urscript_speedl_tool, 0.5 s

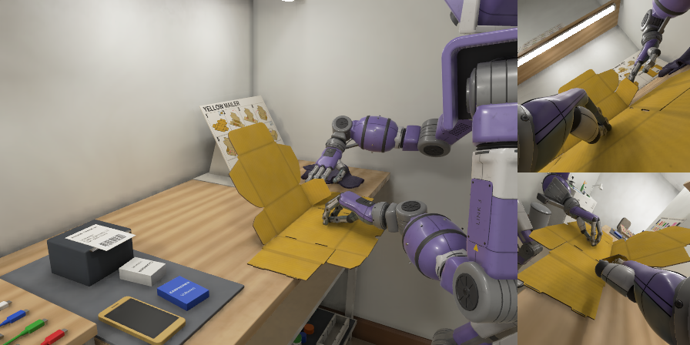R 222 420 1224, -8 99 -11, -54 -13 -83, 45, tips 53 89 74, 25 143 96, 4 154 102, -17 145 97. L 197 423 996, -55 70 45, 54 71 -45, 0, tips 12 -49 121, 22 -50 126, 3 -53 126, -13 -48 122. Base. Camera 1214, 0 28 96, 100 0 0

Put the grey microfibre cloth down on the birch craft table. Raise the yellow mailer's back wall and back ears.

speedl(in_tool([0.073, 0.110, -0.003, 0.00, 0.00, 0.00]), a=5) # right
rq_move(133) # right
set_thumb([0.000, 0.000, 0.000]) # right
set_index([-0.001, -0.006, 0.008]) # right
set_middle([0.004, 0.004, -0.006]) # right
set_ring([0.000, 0.000, 0.000]) # right
speedl(in_tool([0.000, 0.000, 0.000, 0.00, 0.00, 0.00]), a=5) # left
rq_move(255) # left
set_thumb([0.000, 0.000, 0.000]) # left
set_index([0.000, 0.000, 0.000]) # left
set_middle([0.000, 0.000, 0.000]) # left
set_ring([0.000, 0.000, 0.000]) # left
set_base([0.000, 0.000, 0.000])
